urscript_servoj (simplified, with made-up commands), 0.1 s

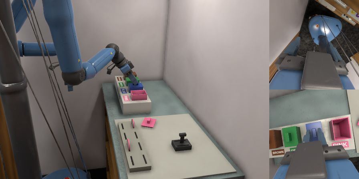R joints -38 3 100 -28 -82 52, 498 -19 128, 55 -15 -82, -26 -97 0, 26. L joints -4 -45 130 0 -85 4, 165 210 64, 0 0 -100, 0 -100 0, 94. Torso joints 830. Base. Camera -62 -1143 617, 41 82 -40, 90 -44 2
right: servoj([-0.6612, 0.0548, 1.7486, -0.4803, -1.4261, 0.9037])
right: rq_move(185)
left: servoj([-0.0718, -0.7802, 2.2696, 0.0001, -1.4878, 0.0733])
left: rq_move(0)
set_torso([0.830])
set_base([0.000, 0.000, 0.0000])

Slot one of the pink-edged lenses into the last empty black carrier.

right: servoj([-0.6614, 0.0630, 1.7968, -0.4775, -1.4762, 0.8781])
right: rq_move(201)
left: servoj([-0.0705, -0.7804, 2.2697, 0.0002, -1.4877, 0.0719])
